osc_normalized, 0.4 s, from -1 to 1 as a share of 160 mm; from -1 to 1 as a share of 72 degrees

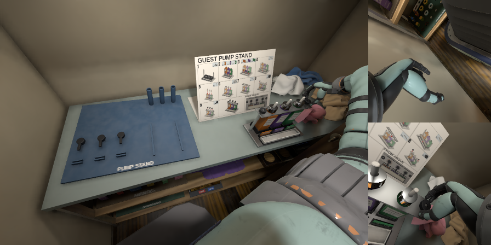R 227 -782 979, 0 0 -100, 86 -51 0, 31, tips 12 18 105, 20 61 105, 6 61 106. L 24 325 527, -48 23 -85, -86 5 50, 39, tips 13 -4 104, 12 -75 105, 6 -36 62. Base. Head -31 46. Camera 107 -44 1391, 52 -36 -77, -52 -85 5

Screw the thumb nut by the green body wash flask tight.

[0.002, -0.003, -0.002, -0.001, -0.001, 0.028, 0.24, 0.000, 0.000, 0.000, 0.000, 0.000, 0.000, 0.000, 0.000, 0.000, 0.000, 0.000, 0.000, 0.000, 0.000, 0.000, 0.03, 0.000, 0.000, 0.000, 0.000, 0.000, 0.000, 0.000, 0.000, 0.000, 0.000, 0.000, 0.000, 0.000, 0.000]
